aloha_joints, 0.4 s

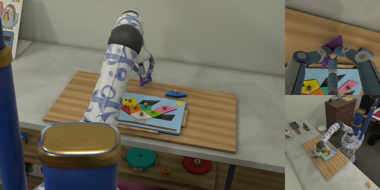R joints 28 40 24 71 -33 63 124, 638 -204 874, 15 -28 -95, -54 -83 15, 10, tips 0 -12 146, 11 6 146, -11 7 146. Torso joints 384. Base. Camera -717 -37 1643, 84 -10 -53, -8 -99 6
[0.485, 0.705, 0.413, 1.235, -0.580, 1.096, 2.172, 0.07, 0.000, -0.012, 0.146, 0.011, 0.006, 0.146, -0.011, 0.007, 0.146, 0.384, 0.000, 0.000, 0.000]

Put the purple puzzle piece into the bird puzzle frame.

[0.758, 0.613, 0.641, 1.455, -0.552, 0.928, 1.618, 0.00, 0.000, -0.010, 0.145, 0.008, 0.005, 0.145, -0.008, 0.005, 0.144, 0.385, 0.000, 0.000, 0.000]
